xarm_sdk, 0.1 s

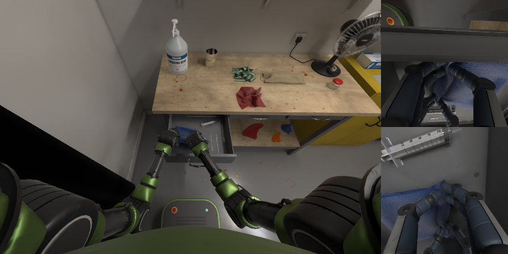R 496 -14 769, 0 8 -100, -98 19 2, 0, tips 0 -11 145, 12 3 147, -12 6 147. L 517 94 770, 5 -8 -100, 100 -6 6, 0, tips 0 15 143, 12 -3 147, -12 -2 147. Base. Head 0 58. Camera 101 0 1645, 53 0 -85, 0 -100 0
right.set_servo_cartesian([496.2, -14.3, 768.5, 179.0, 4.6, -101.1])
right.set_gripper_position(0)
right.move_thumb(0.0, -10.9, 144.6)
right.move_index(11.5, 2.8, 147.3)
right.move_middle(-11.5, 5.8, 147.5)
left.set_servo_cartesian([517.4, 93.8, 769.7, 176.7, 4.5, 86.3])
left.set_gripper_position(3)
left.move_thumb(0.0, 14.9, 143.5)
left.move_index(11.5, -3.3, 146.7)
left.move_middle(-11.5, -1.9, 147.0)
base.move(0.0, 0.0, 0.0)
head.move(0.0, 58.0)

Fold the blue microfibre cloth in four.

right.set_servo_cartesian([495.7, -15.3, 767.9, 178.9, 4.4, -101.1])
right.move_thumb(0.0, 19.8, 125.1)
right.move_index(11.5, -24.1, 130.6)
right.move_middle(-11.5, -20.8, 131.3)
left.set_servo_cartesian([516.7, 94.8, 768.1, 177.0, 4.4, 86.4])
left.set_gripper_position(0)
left.move_thumb(0.0, -13.6, 127.2)
left.move_index(11.5, 21.3, 130.9)
left.move_middle(-11.5, 24.2, 130.4)
base.move(0.1, 0.0, 0.0)
